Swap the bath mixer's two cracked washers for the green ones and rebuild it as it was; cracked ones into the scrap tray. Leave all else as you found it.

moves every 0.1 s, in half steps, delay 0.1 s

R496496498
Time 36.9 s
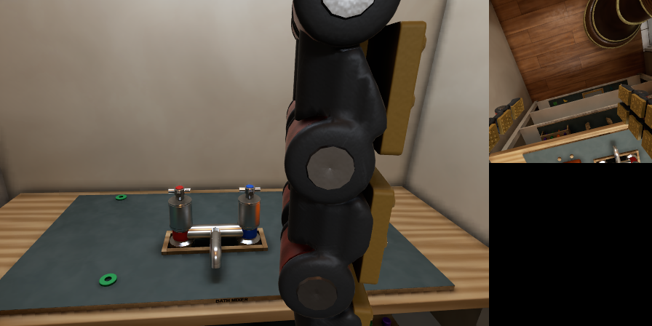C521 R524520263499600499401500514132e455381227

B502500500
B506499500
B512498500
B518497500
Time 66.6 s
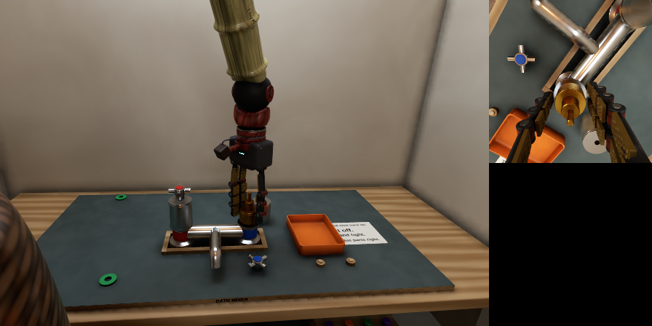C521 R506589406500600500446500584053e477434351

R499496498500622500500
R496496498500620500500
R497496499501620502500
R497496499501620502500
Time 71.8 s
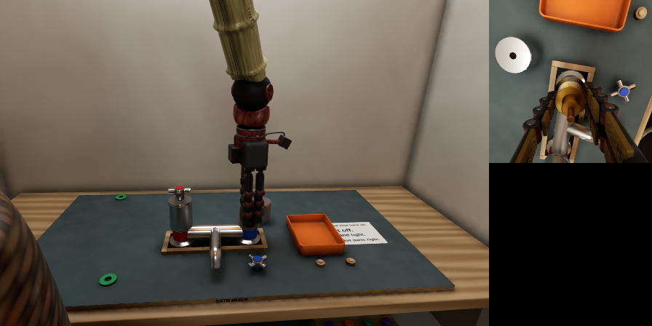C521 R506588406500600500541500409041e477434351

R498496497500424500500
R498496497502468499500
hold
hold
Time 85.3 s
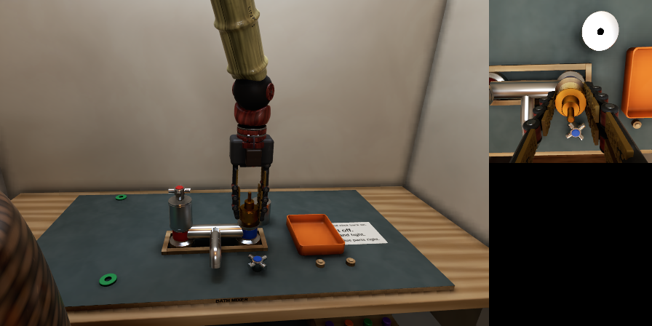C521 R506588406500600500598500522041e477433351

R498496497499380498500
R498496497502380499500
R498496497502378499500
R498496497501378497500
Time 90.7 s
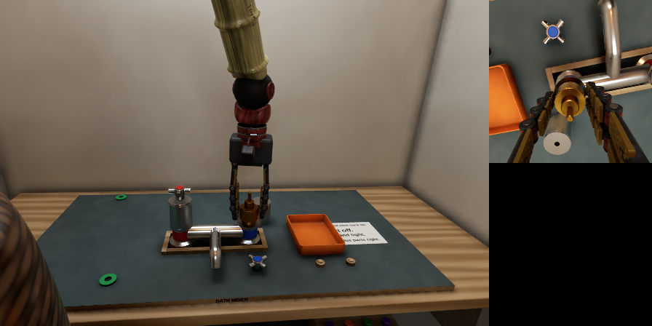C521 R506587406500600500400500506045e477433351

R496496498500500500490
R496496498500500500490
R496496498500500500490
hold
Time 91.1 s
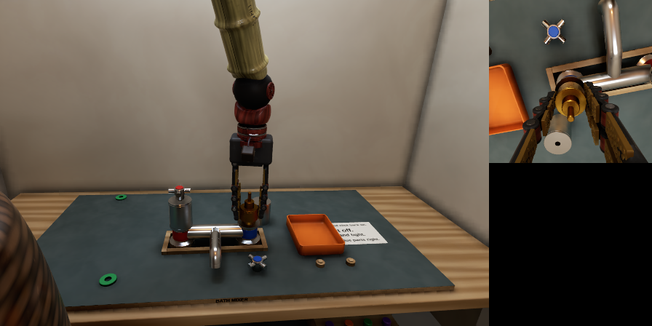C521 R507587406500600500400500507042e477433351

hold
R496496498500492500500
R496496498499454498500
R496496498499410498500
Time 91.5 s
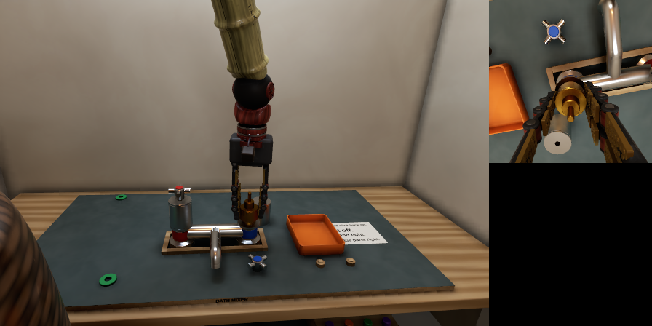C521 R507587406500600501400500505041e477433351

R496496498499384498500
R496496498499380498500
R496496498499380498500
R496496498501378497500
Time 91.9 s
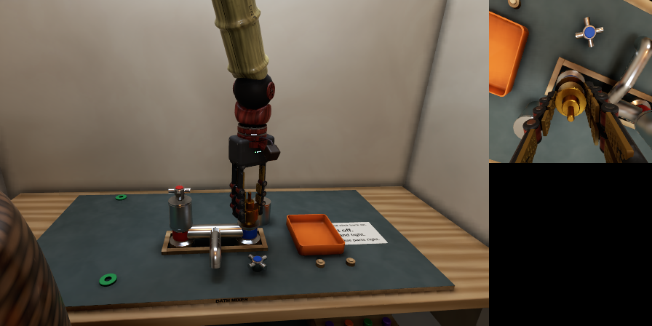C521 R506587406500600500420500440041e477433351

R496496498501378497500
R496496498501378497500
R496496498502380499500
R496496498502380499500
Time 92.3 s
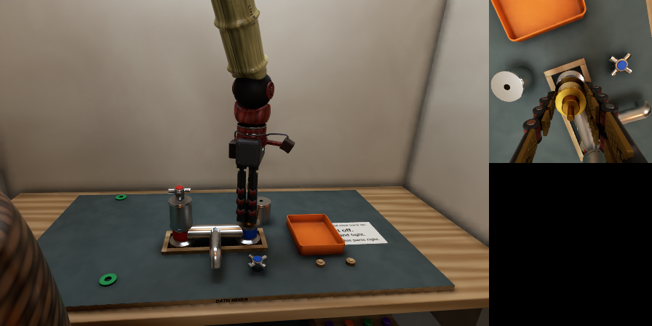C521 R506587406500600500491500400041e477433351

R496496498502380499500
R499496498499388498500
R499494498500426500500
R497490499
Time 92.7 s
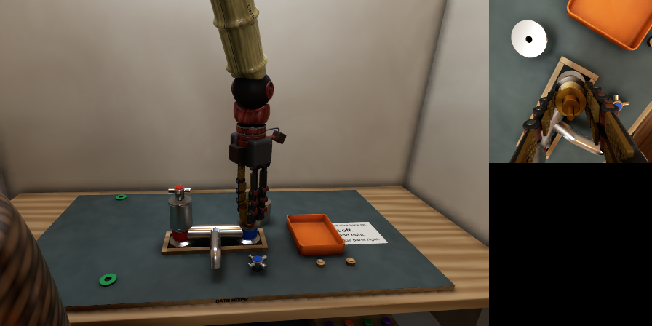C521 R506587406500600500566500425041e477433351

hold
hold
hold
R499496498
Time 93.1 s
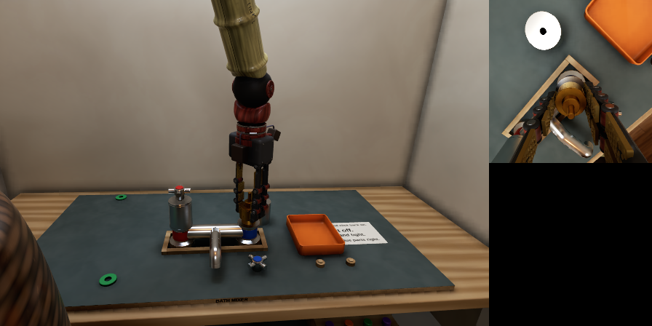C521 R506587406500600500576500435041e477432351

hold
R499480498
R499452498
R499426498
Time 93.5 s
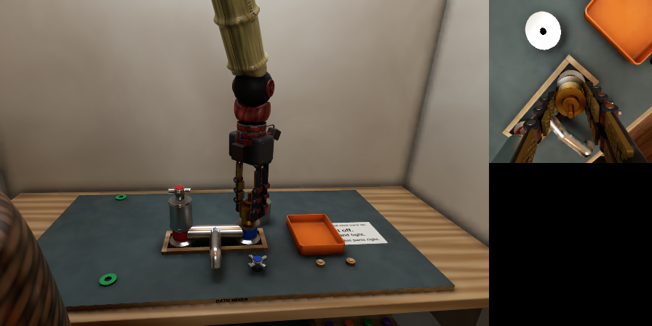C521 R506585406500600501576501435041e477432351

R498414497
R503414491497502499500
R517418482497506499500
R539438462498512501500
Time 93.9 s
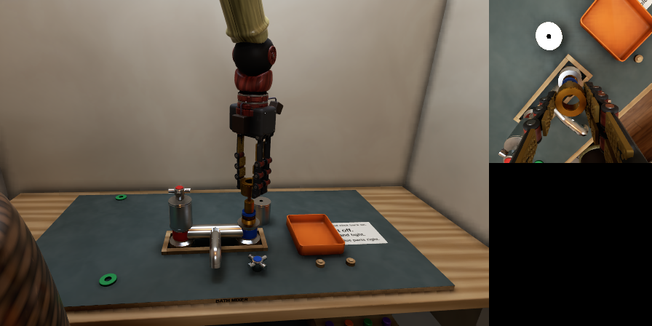C521 R508567404501600500574500433041e474418344

R565468440500520500500
R579510428500522500500
R577548432500522500500
R560578446500518500500
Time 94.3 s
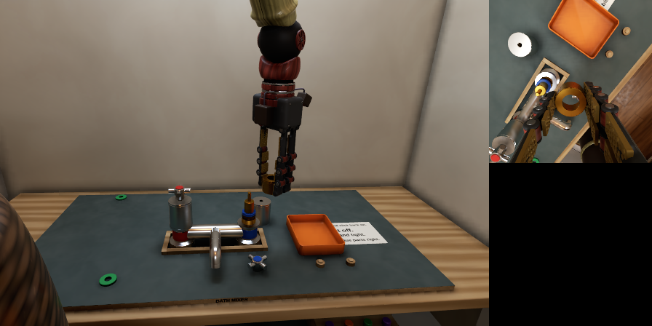C521 R520566394500600500566500425041e480415338

R541600461499516498500
R526610473499512498500
R514614481501508497500
R507602488501506497500
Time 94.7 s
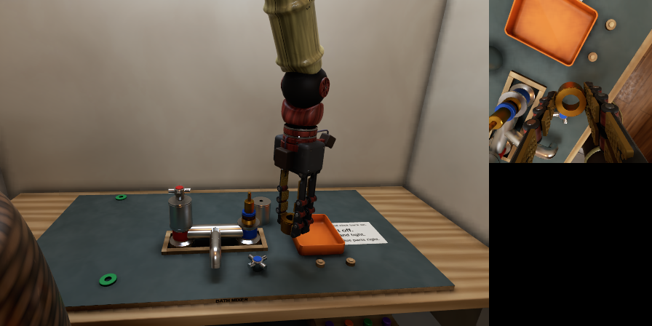C521 R529586387499600499558500418041e490429339

R500584493
R499558498
R496538498502500499500
R499518498502500499513
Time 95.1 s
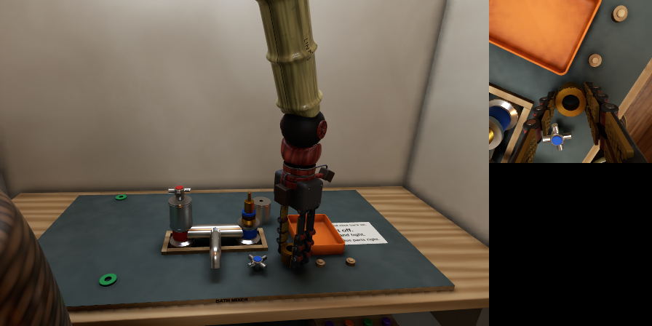C521 R530602386500600499556500417041e494443343

hold
hold
hold
R497498499
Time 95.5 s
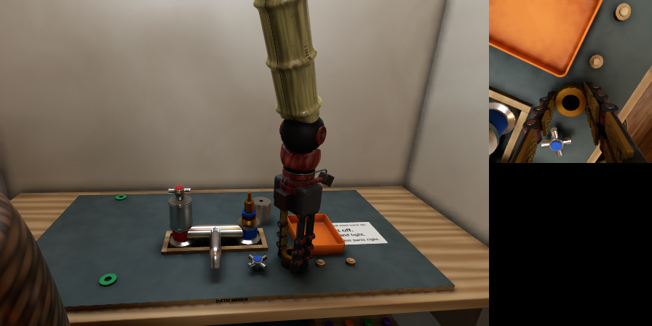C521 R530604385500600500556500417042e495445344

R497498499
hold
hold
hold
hold
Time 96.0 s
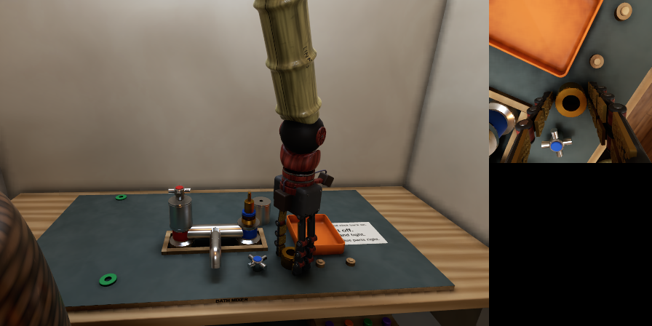C521 R529604386500600500556500417054e495445344

R499474498
R499448498500500500484
R498418501
R493404500
R490392507500498500500
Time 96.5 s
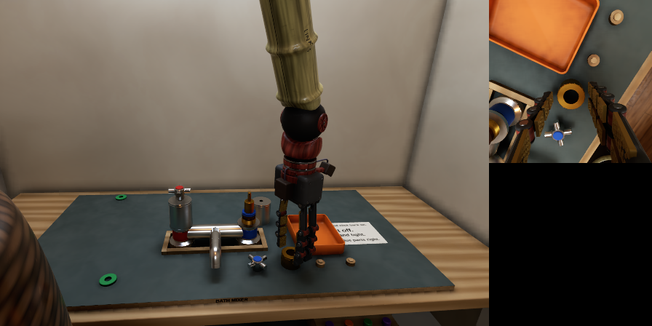C521 R529596386500600500556500417054e493438342

R483390511500496500500
R473392521500494500500
R461400531498490501500
R445416544498486501500
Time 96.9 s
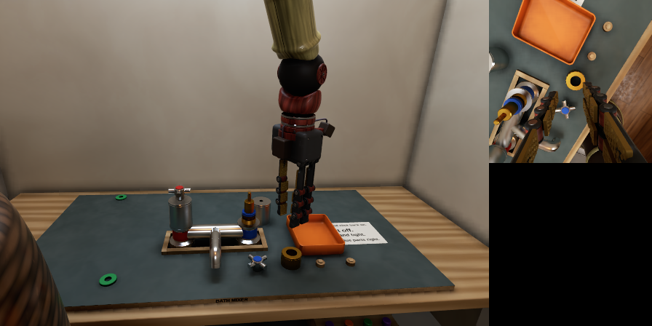C521 R527575388501600501558500418039e487422337

R432436557498484501500
R422466564498482501500
R422492564501482502500
R440522547501486502500
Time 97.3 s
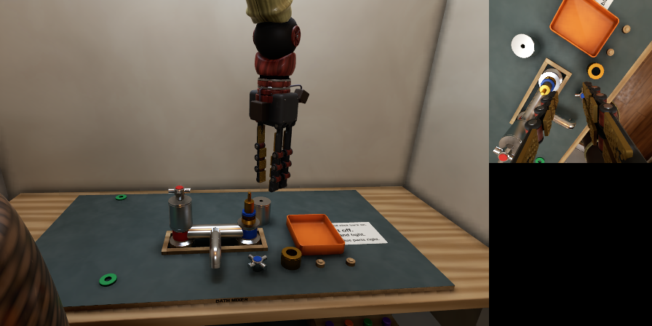C521 R514562399501600500566499425039e477415339

R464534529501492502500
R485528510
hold
hold
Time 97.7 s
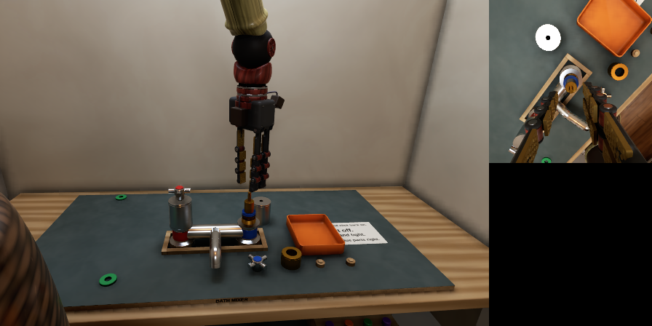C521 R506568406500600499571500430039e473419345

hold
hold
R496528498
R496560498
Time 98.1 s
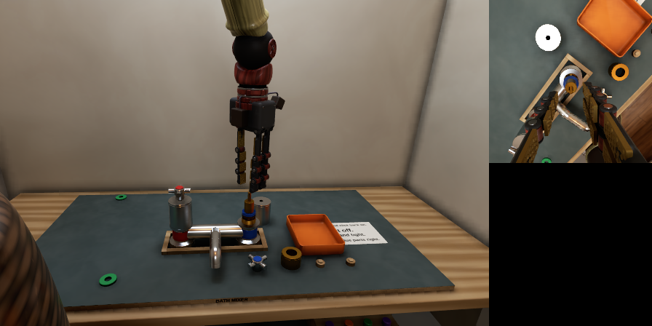C521 R506568406500600500571500429039e473419345

R497578495
R500568500
R499540498
R498512497
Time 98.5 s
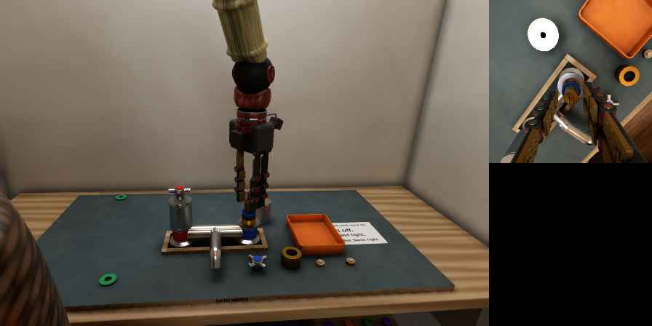C521 R506581406500600500571500429039e476428349

hold
R497494495502500499462
hold
hold
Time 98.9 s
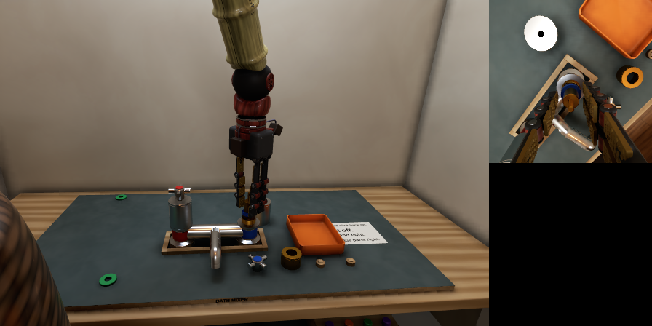C521 R506583406500600500571500429039e476430350

hold
hold
hold
hold
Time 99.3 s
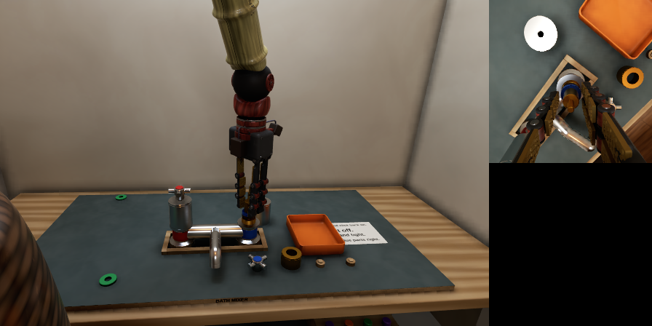C521 R506583406500600501571500429032e476430350

hold
hold
hold
hold
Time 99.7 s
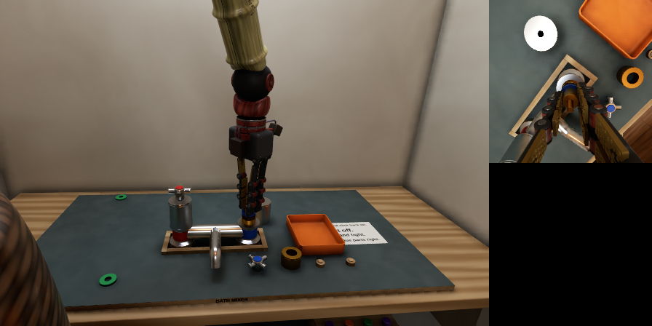C521 R506583406500600501571500429021e476430350

hold
hold
hold
R499480498
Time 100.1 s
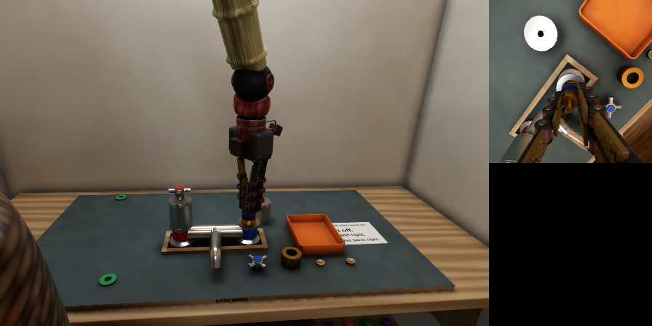C521 R506583406500600501571500429021e476430350

R497464502500498500500
R489450519500496500500
R478454539497494499500
R466470571499490498500
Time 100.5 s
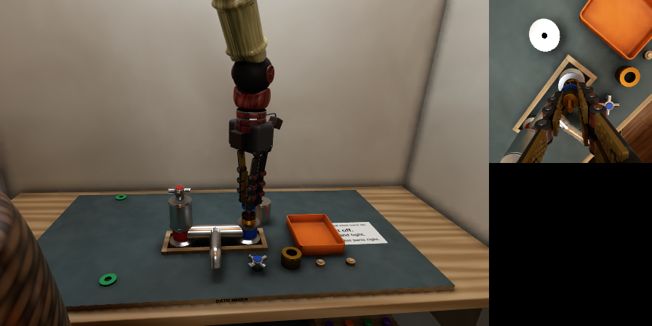C521 R505578407500600501572501430021e475426349

R455498590500486500500
R451532595501486502500
R457558584501488502500
R468584560503490501500
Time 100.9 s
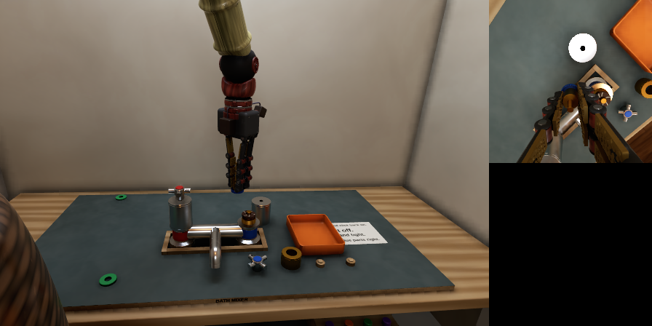C521 R498577423500600499577499436021e469432356

R479596538
R488590515
R496572505
R500546500502500499500
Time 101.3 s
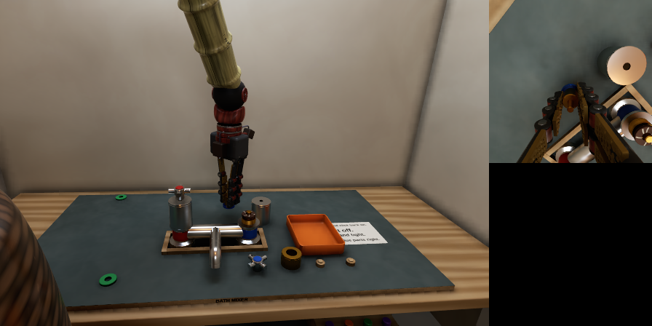C521 R493596433500600499580500440021e468450365

R499528496502500499514
R499510498
hold
hold
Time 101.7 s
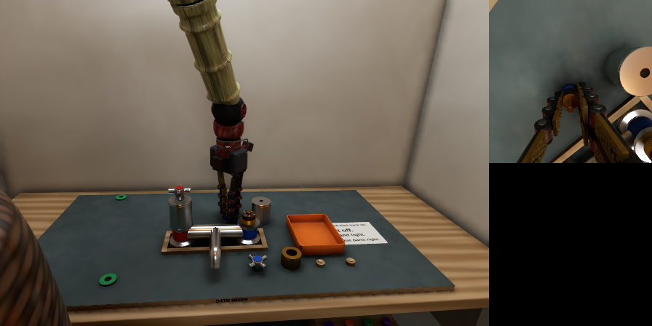C521 R493603434500600500580500440024e468456366

R499498496
hold
hold
hold
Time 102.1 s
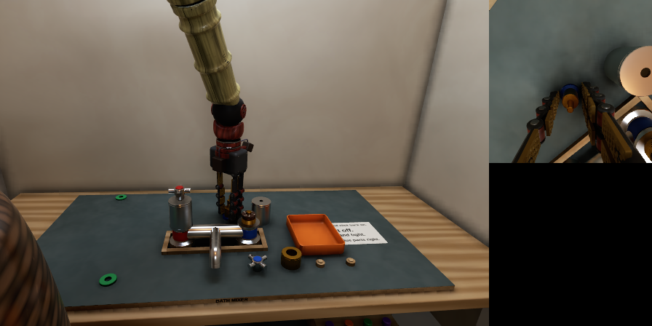C521 R493603433500600500580500440035e468456366

R499476498
R499454498
R500436500
R499436496500500500512
R502426492
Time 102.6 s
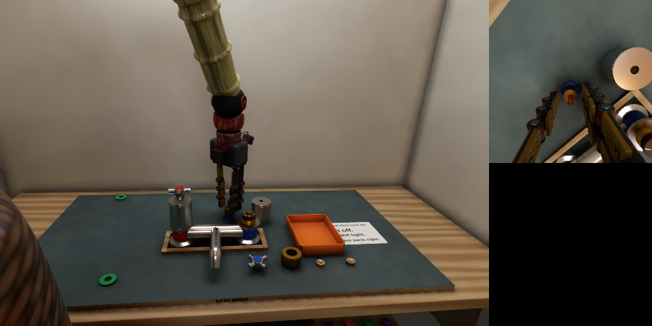C521 R493596433500600501580500440035e468450365

R506418484
R514416464498504501500
R524426443498508501500
R534446425498510501500
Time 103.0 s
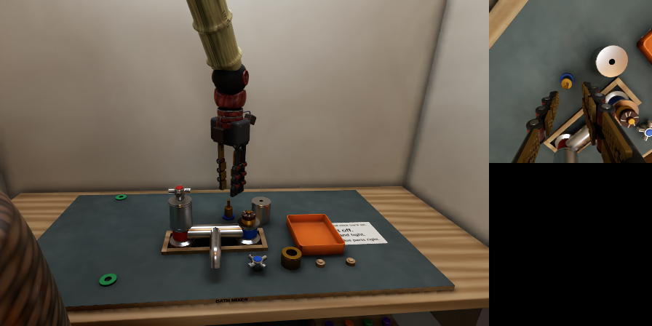C521 R495580429500600500579500439041e468433358

R540468413498512501500
R541492410498514501500
R539506418499514498500
R528524441
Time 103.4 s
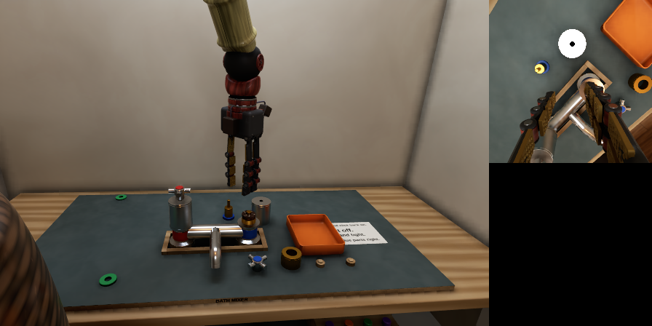C521 R502575414500600501574501433047e472426351

R514532467499504498500
R503526486
hold
hold
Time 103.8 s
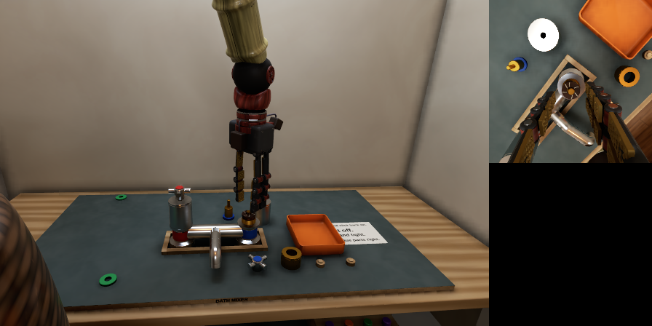C521 R506581406500600500571500430047e476428349

hold
hold
R498522497
R498542497500502500460
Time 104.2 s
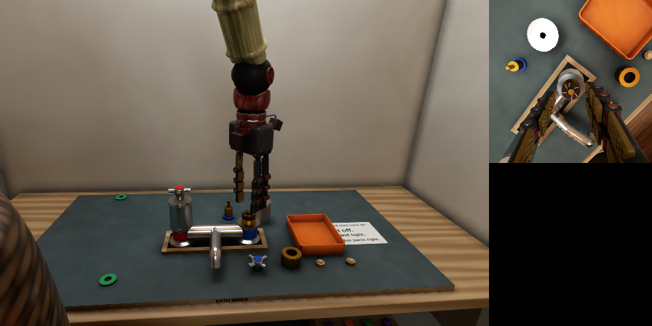C521 R506580406500600500571500430047e475428349

R497540495498502501460
R498512501500500500460
hold
R497494495502500499460
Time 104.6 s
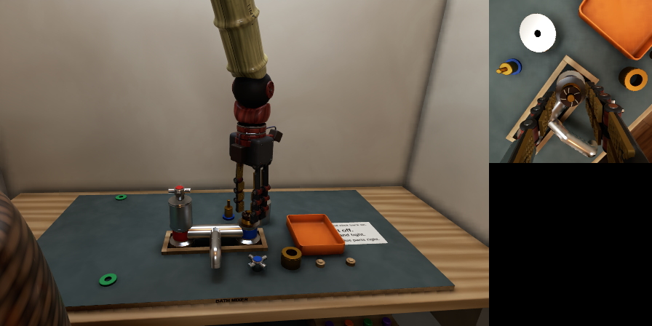C521 R506587406500600499571500429046e477433351

R497496495502500499460
R499498498500500500500
R497498499
hold
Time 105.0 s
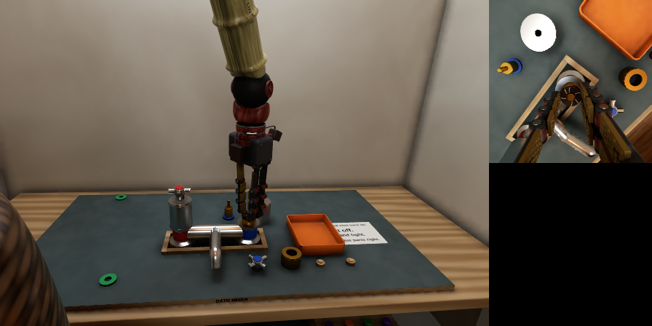C521 R506587406500600500571500430031e477432351

hold
hold
hold
R498480497
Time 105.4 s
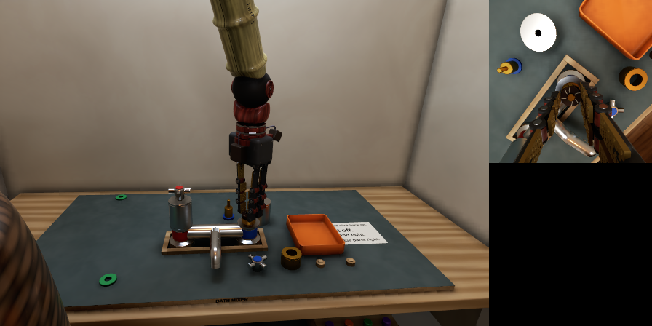C521 R506587406500600500571500430030e477433351

R501462497
R517450501500506500500
R538452503500512500500
R570468508500518500500
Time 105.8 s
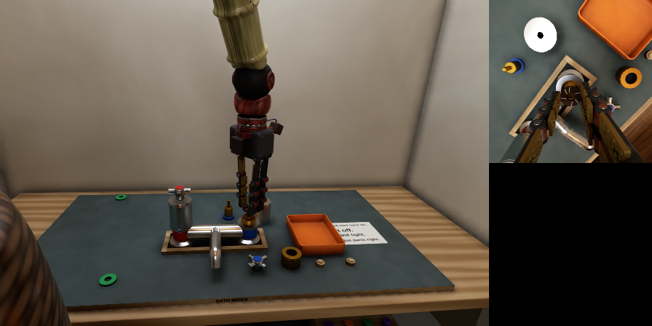C521 R507581406500600500570500429030e476429349

R594484512500522500500
R607500513500526500500
R608510514500526500500
R600526510502524499500
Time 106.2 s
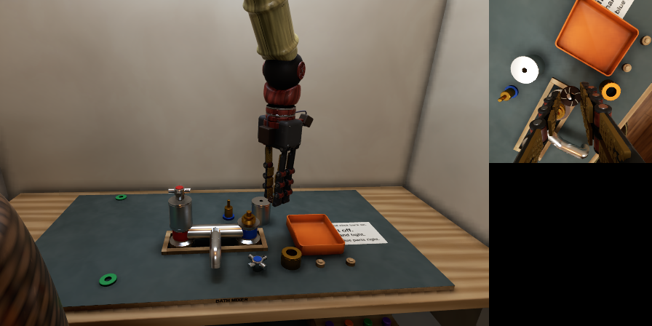C521 R524578408499600500559500419030e485432348

R587540507501520497500
R558550504501516497500
R528548503501510497500
R507532500
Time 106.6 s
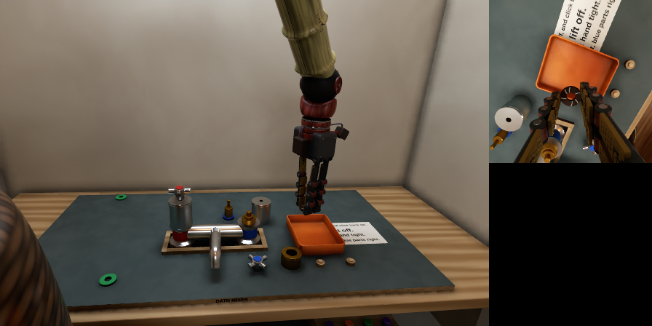C521 R542586411499600499546500411030e495446349

R499510498503502498500
hold
hold
hold
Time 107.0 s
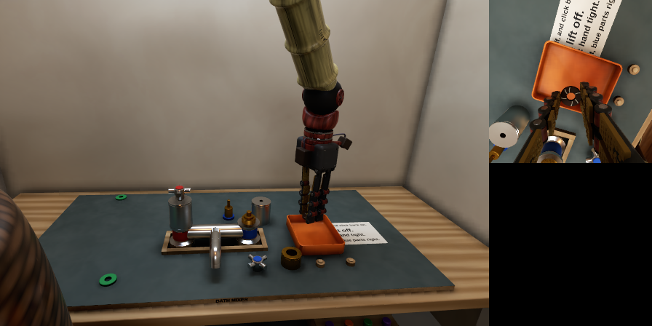C521 R544590411500600500544500410030e496449349

R495518496500508500500
R491540494499516498500
R490556492499514498500
R495552496
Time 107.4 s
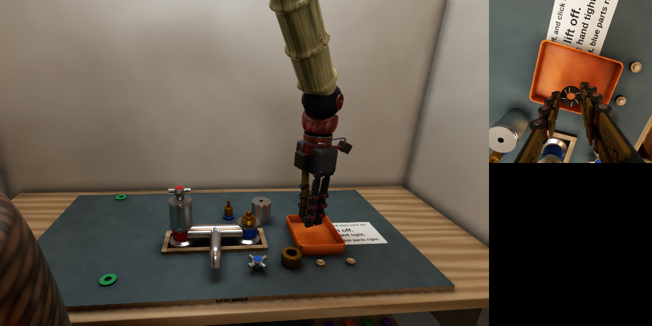C521 R543594410500600500539500408030e496452350

R496540498
R498524497500500500510
R499508498
hold
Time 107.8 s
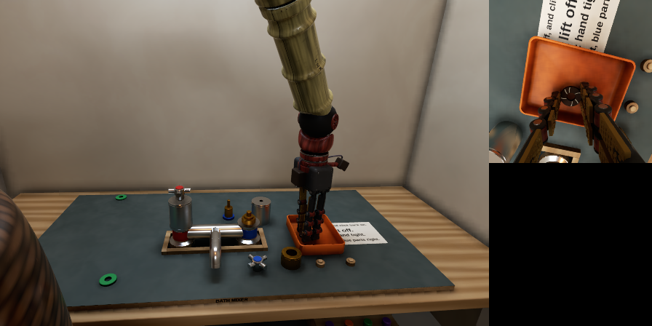C521 R543603410500600499537499407030e497459351

hold
hold
hold
hold
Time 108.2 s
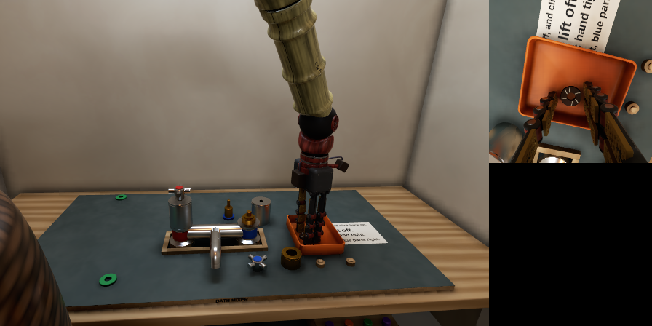C521 R543604410500600499537499407040e497460351

hold
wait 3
R491464501500504500507
R479432504500510500500
R455410516502510499500
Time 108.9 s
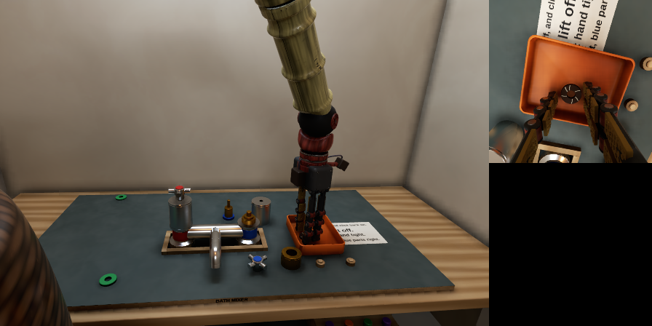C521 R542601410500600499535499406040e496459351

R425420521500510500500
R405436530
R395454537498504501500
R390472537499504503500
